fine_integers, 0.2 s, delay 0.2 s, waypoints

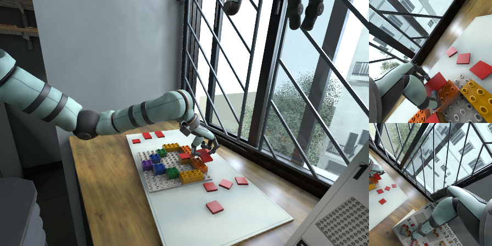R 469 -170 403, 0 0 -100, 100 0 0, 81, tips 13 -10 103, 18 89 104, 3 90 105. L 626 125 55, 1 1 -100, -99 14 -1, 16, tips 14 -19 90, 14 -59 91, 5 -37 54. Camera 296 -316 356, 46 82 -33, 88 -48 5
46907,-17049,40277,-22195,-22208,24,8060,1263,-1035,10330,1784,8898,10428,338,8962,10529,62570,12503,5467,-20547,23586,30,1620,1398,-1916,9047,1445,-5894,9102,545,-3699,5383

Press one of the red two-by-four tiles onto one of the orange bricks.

46953,-17006,40251,-22203,-22216,23,8060,1258,-1031,10331,1785,8896,10429,337,8961,10529,61047,12519,3717,-20878,23397,195,230,1401,-2186,8965,1499,-5489,8990,543,-3701,5375
